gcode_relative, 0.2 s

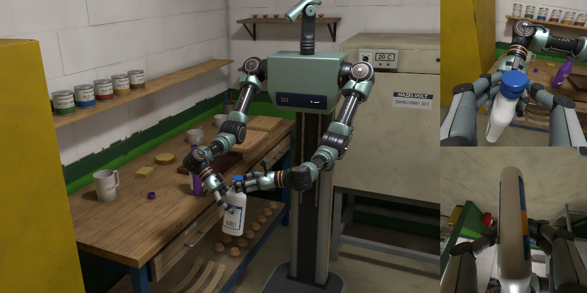R 635 -88 181, 9 74 -67, -98 -4 -18, 39, tips 0 -29 145, 12 27 147, -12 27 146. L 616 -76 283, 8 -98 -20, -99 -9 8, 35, tips 0 25 145, 12 -25 146, -12 -29 147. Camera 1876 536 947, -82 -45 -35, -46 89 -4

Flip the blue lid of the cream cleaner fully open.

T1 G91 G1 X0.0 Y0.0 Z0.0 A0.0 B0.0 C0.0 S23.8
T2 G91 G1 X3.4 Y0.3 Z8.7 A0.1 B-1.6 C0.1 S27.0
T2 M100 (thumb) 0.0 2.4 0.7
T2 M100 (index) 0.0 -1.4 0.8
T2 M100 (middle) 0.0 -1.6 0.7
